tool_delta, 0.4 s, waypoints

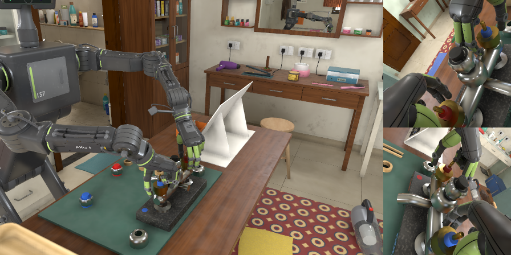R -78 533 772, 1 100 1, 76 -1 65, 56, tips 15 11 124, 24 82 125, 6 82 126, -10 40 66, -21 39 59. L -2 528 926, -1 100 1, -50 -1 87, 56, tips 15 -11 124, 24 -82 125, 6 -82 125, -10 -41 66, -21 -39 59. Base. Camera 652, 1 40 92, 100 -3 0

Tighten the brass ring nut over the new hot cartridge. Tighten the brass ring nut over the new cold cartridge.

R501503501500500501469t500513500i500487500m500488499r500500500l500500500 L500500500500500500469t500487500i500511500m500511499r500500499l500500500 B500500500
